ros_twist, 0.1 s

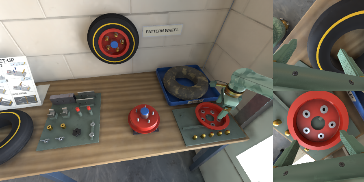R 440 -494 115, 0 0 -100, 87 -48 0, 95. L 385 579 116, -1 0 -100, 86 51 0, 96. Base. Head -9 47. Camera 110 -12 676, 67 -10 -73, -15 -99 0

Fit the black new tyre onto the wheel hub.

right_twist: {linear: {x: 0.000, y: 0.000, z: 0.000}, angular: {x: 0.00, y: 0.00, z: 0.00}}
right_gripper: {position: 0.095}
left_twist: {linear: {x: 0.034, y: -0.028, z: -0.092}, angular: {x: 0.00, y: 0.00, z: 0.00}}
left_gripper: {position: 0.096}
cmd_vel: {linear: {x: 0.000, y: 0.000}, angular: {z: 0.00}}
head: {pan: 0.00, tilt: 0.00}
